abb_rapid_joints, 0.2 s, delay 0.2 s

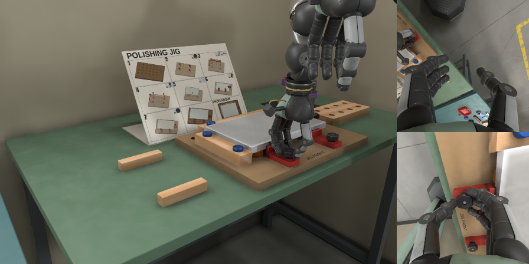R joints 95 -9 -125 93 -54 3 -124, 415 74 60, 1 -1 -100, 71 -71 1, 27, tips 0 -19 145, 23 16 146, 0 25 147, -23 16 146. L joints 139 67 -128 134 -84 18 72, 381 333 304, 0 0 -100, -19 98 0, 54, tips 0 37 145, 23 -35 146, 0 -35 146, -23 -35 146. Torso joints 869. Base. Camera 475 886 405, 20 -91 -36, -98 -22 0
T_ROB_R: MoveAbsJ [95.2,-8.9,-125.4,93.0,-53.9,2.9,-123.5], vmax, fine, tool0;
T_ROB_R: g_MoveTo 27.0;
T_ROB_R: Set_thumb [0.0,-19.4,145.4];
T_ROB_R: Set_index [23.0,16.1,146.5];
T_ROB_R: Set_middle [0.0,25.3,147.2];
T_ROB_R: Set_ring [-23.0,16.0,146.2];
T_ROB_L: MoveAbsJ [139.4,67.1,-128.4,133.9,-83.8,18.0,72.5], vmax, fine, tool0;
T_ROB_L: g_MoveTo 53.6;
T_ROB_L: Set_thumb [0.0,36.6,144.6];
T_ROB_L: Set_index [23.0,-35.3,146.2];
T_ROB_L: Set_middle [0.0,-34.7,146.2];
T_ROB_L: Set_ring [-23.0,-34.8,146.3];
Set_torso [868.9];
Set_base [0.0,0.0,0.0];

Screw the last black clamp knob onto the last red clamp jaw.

T_ROB_R: MoveAbsJ [95.2,-8.8,-125.4,93.0,-53.9,2.8,-123.5], vmax, fine, tool0;
T_ROB_R: g_MoveTo 9.9;
T_ROB_R: Set_thumb [0.0,4.2,133.6];
T_ROB_R: Set_index [23.0,5.6,142.0];
T_ROB_R: Set_middle [0.0,3.7,140.8];
T_ROB_R: Set_ring [-23.0,6.6,142.0];
T_ROB_L: MoveAbsJ [139.4,67.0,-128.3,133.9,-83.8,18.1,72.5], vmax, fine, tool0;
T_ROB_L: g_MoveTo 54.4;
T_ROB_L: Set_thumb [0.0,37.3,144.6];
T_ROB_L: Set_index [23.0,-36.0,146.2];
T_ROB_L: Set_middle [0.0,-34.2,146.3];
T_ROB_L: Set_ring [-23.0,-35.2,146.4];
Set_base [0.0,0.1,0.0];
